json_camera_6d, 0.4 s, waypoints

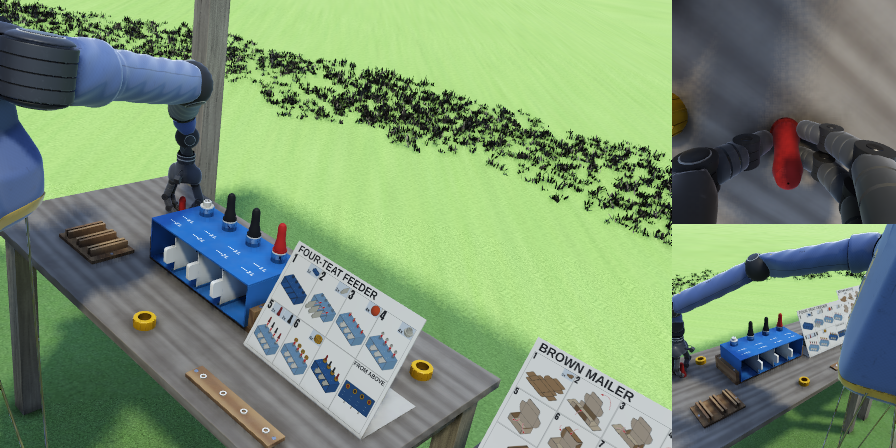R -515 -45 2413, -15 89 43, -97 -22 13, 21, tips 0 -23 177, 15 22 178, -15 20 178. Base. Camera 1093, 14 -89 -43
{"arm": {"position": [-0.515, -0.045, 2.413], "rotation": [-0.206, 0.396, -0.895, -0.968, -0.218, 0.126], "gripper": 0.021, "thumb": [0.000, -0.023, 0.177], "index": [0.015, 0.022, 0.178], "middle": [-0.015, 0.020, 0.178]}, "base": [0.000, 0.000, 0.000]}

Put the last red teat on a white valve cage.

{"arm": {"position": [-0.470, -0.108, 2.315], "rotation": [-0.205, 0.395, -0.895, -0.968, -0.218, 0.126], "gripper": 0.006, "thumb": [0.000, -0.017, 0.175], "index": [0.015, 0.018, 0.177], "middle": [-0.015, 0.015, 0.176]}, "base": [0.000, 0.000, 0.000]}
